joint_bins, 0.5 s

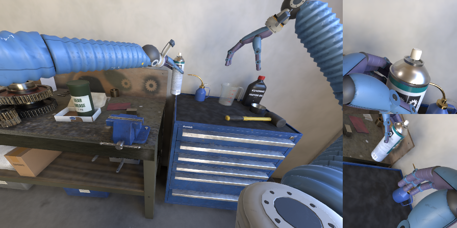R joints 83 109 -28 106 108 -96 6, 347 -719 301, 0 0 -100, 100 0 0, 116, tips 15 -27 139, 23 111 142, 6 111 142, -11 111 137. L joints 119 -14 -93 68 -105 19 -79, 643 -612 235, -26 -84 -47, -90 38 -19, 68, tips 15 -2 145, 22 -85 143, 6 -85 143, -11 -83 138. Torso joints 241. Camera 126 -71 348, 62 -62 -49, -67 -74 9

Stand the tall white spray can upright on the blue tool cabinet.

128 128 128 128 128 128 129 255 128 128 128 128 128 128 128 128 128 128 128 128 111 109 131 130 66 138 177 115 128 128 128 128 128 128 128 128 128 128 128 128 128
